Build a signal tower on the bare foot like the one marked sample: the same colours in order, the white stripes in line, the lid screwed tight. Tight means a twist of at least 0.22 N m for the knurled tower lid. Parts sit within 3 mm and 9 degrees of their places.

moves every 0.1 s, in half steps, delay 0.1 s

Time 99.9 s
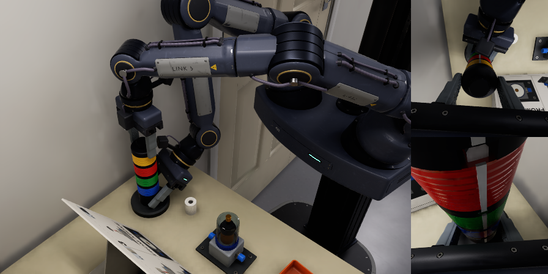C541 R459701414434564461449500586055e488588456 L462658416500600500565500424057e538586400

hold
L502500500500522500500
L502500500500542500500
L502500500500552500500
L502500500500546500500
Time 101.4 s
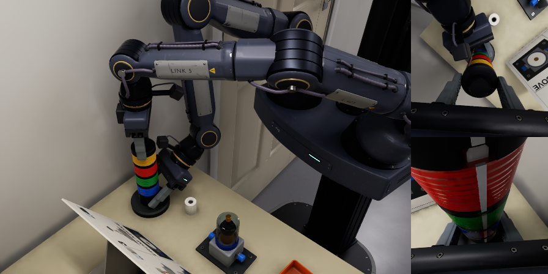C541 R459701414434564461450500586055e489588456 L462658416500600500502500400057e537588398

hold
L504498499500504500515
hold
hold
hold
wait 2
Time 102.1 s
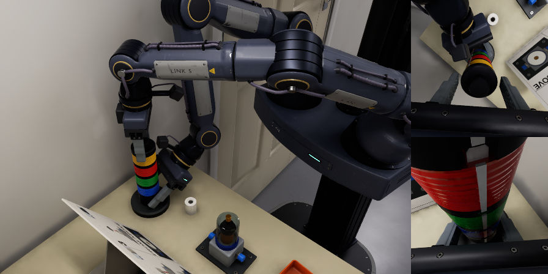C541 R459701414434564461449500586055e489588456 L462658415501600500500500400072e537588398

L502500502500482502500
L502500502500450502500
L502498500500428500500
L502496502500424500500
L502498502500440500500
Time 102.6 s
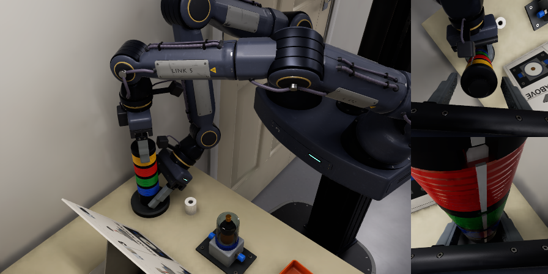C541 R459701414434564461449500586055e489588456 L462658415500600501528501404072e538587398

L502498502500468500500
hold
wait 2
L502498500500500500460
L502498500500500500460
L502500500500500500460
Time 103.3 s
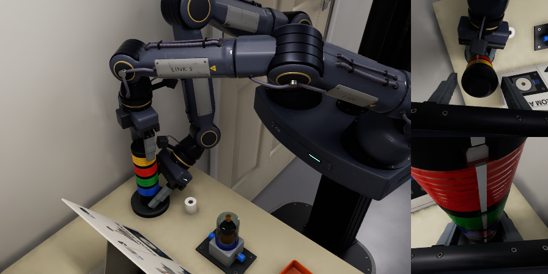C541 R459701414434564461449500586055e489588456 L462658416500600500553500415072e538587400

hold
L504498499500500500460
L502498502500502500490
L502498502500518500490
L502498500500548502490
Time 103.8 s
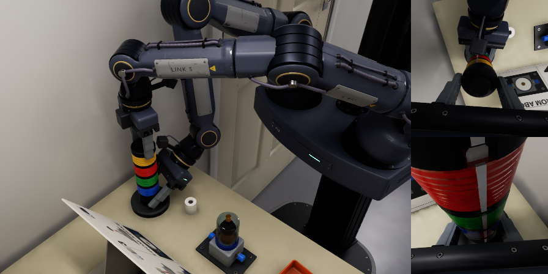C541 R459701414434564461449500586055e488588456 L462658416500600500553500415057e538587400

L504498499500568502500
L502498500500574502500
L502498500500558500500
L502498500500532500500
hold
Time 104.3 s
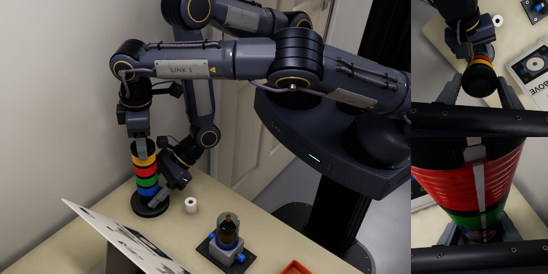C541 R459701414433564462450500587055e489588455 L462658416500600500507500400057e537588398

hold
R502500500500496500531 L504498499500506500525
hold
hold
hold
hold
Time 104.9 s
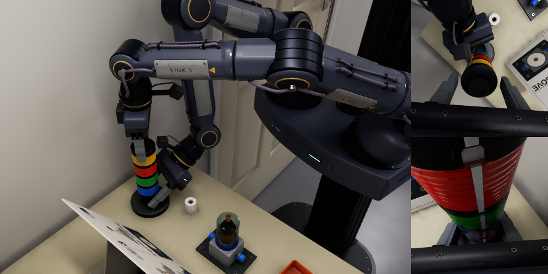C541 R459701414434564462450500587061e489588456 L462658415500600500504500400076e537588398

hold
hold
hold
R504498501 L502496500
R518486509 L502478500
R532470518 L504456501
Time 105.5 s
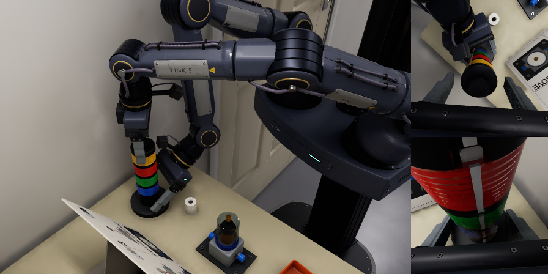C541 R459701414434564461449500586086e489587456 L461657415500600500503500400082e537588398

R550452527 L504432501
R557442530 L509424502
R555428530500506500500e531438523 L531436514500500498500
R546424526500508502500 L552458527
R534438516500502500500 L548478528
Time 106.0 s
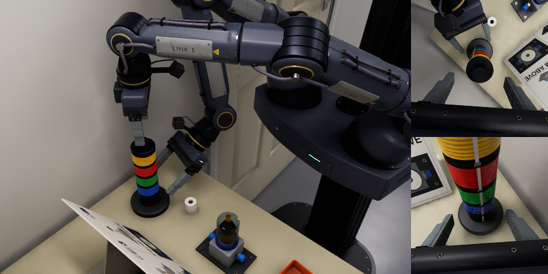C541 R471687421433564462451500587086e495573461 L465642417501600500503500400082e542579399

R522456508500494500500 L533490522500500502500
R509478502 L515498514
hold
L502498500
hold
